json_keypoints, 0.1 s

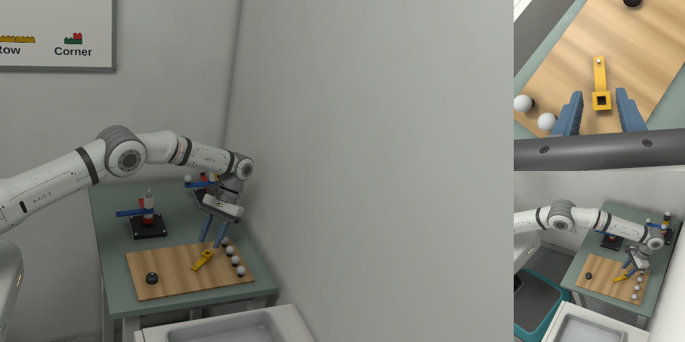R 643 246 72, -32 -39 -86, -78 63 0, 38. Camera 438 -899 968, 23 84 -49, 97 -18 14
{"arm": {"points": [680.8, 293.2, 175.8, 665.3, 227.7, 72.3, 620.5, 264.3, 72.1]}}

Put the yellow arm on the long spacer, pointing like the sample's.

{"arm": {"points": [680.8, 294.5, 149.3, 664.9, 229.0, 45.9, 620.2, 265.7, 45.7]}}
